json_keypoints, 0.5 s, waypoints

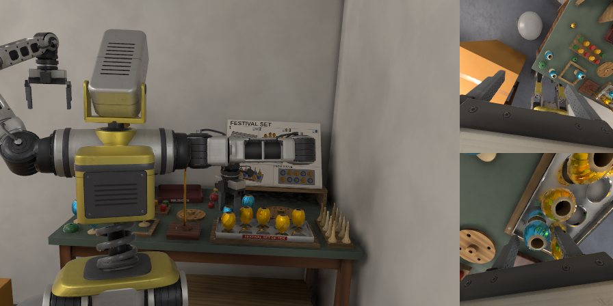R 259 -377 73, 0 0 -100, -88 -47 0, 65. L 430 223 423, 0 0 -100, -2 -100 0, 110. Base. Camera -972 -19 547, 94 -27 -20, -27 -96 4
{"right": {"points": [258.6, -377.6, 192.9, 296.4, -357.6, 72.9, 221.3, -397.2, 72.8]}, "left": {"points": [430.1, 222.7, 542.9, 429.2, 157.5, 423.0, 431.2, 287.5, 422.8]}, "base": [0.0, 0.0, 0.000]}

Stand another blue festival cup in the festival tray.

{"right": {"points": [296.1, -315.8, 264.0, 333.8, -296.1, 144.1, 258.5, -335.6, 144.0]}, "left": {"points": [429.7, 222.4, 543.3, 429.7, 157.4, 423.3, 429.7, 287.4, 423.3]}}
